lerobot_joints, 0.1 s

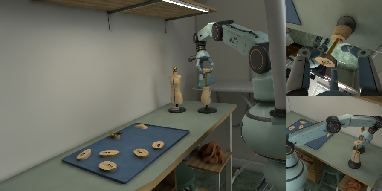R joints 47 58 36 8 106 67, 401 -417 259, -25 34 -91, -45 -87 -21, 43, tips 0 -29 147, 26 15 146, -26 15 146. Torso joints 295. Base. Camera -128 1005 419, 58 -79 -19, -81 -58 -9
{"j1.pos": 47.3, "j2.pos": 58.2, "j3.pos": 35.8, "j4.pos": 7.7, "j5.pos": 106.5, "j6.pos": 67.1, "grip.pos": 31, "thumb_x.pos": 0.0, "thumb_y.pos": -28.7, "thumb_z.pos": 146.7, "index_x.pos": 25.8, "index_y.pos": 15.3, "index_z.pos": 146.3, "middle_x.pos": -26.3, "middle_y.pos": 15.3, "middle_z.pos": 146.5, "t1.pos": 294.9, "forward.pos": 0.0, "left.pos": 0.0, "turn_left.pos": 0.0}

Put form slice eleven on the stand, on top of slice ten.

{"j1.pos": 48.9, "j2.pos": 56.7, "j3.pos": 39.1, "j4.pos": 10.9, "j5.pos": 104.3, "j6.pos": 74.3, "grip.pos": 28, "thumb_x.pos": 0.0, "thumb_y.pos": -27.7, "thumb_z.pos": 146.7, "index_x.pos": 24.8, "index_y.pos": 14.3, "index_z.pos": 146.3, "middle_x.pos": -24.3, "middle_y.pos": 14.3, "middle_z.pos": 146.5, "t1.pos": 294.9, "forward.pos": -0.1, "left.pos": 0.0, "turn_left.pos": 0.0}
